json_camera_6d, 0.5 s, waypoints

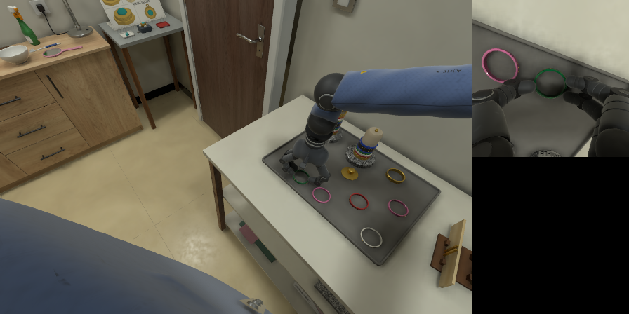R 239 69 832, 0 63 77, -82 -44 37, 49, tips 0 -37 162, 15 35 160, -15 34 160. Camera 705, 0 -64 -77
{"arm": {"position": [0.239, 0.069, 0.832], "rotation": [-0.578, 0.632, -0.516, -0.816, -0.444, 0.369], "gripper": 0.049, "thumb": [0.000, -0.037, 0.162], "index": [0.015, 0.035, 0.160], "middle": [-0.015, 0.034, 0.160]}}

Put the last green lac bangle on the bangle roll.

{"arm": {"position": [0.277, 0.015, 0.790], "rotation": [-0.578, 0.629, -0.520, -0.816, -0.443, 0.372], "gripper": 0.034, "thumb": [0.000, -0.030, 0.159], "index": [0.015, 0.029, 0.158], "middle": [-0.015, 0.029, 0.158]}}
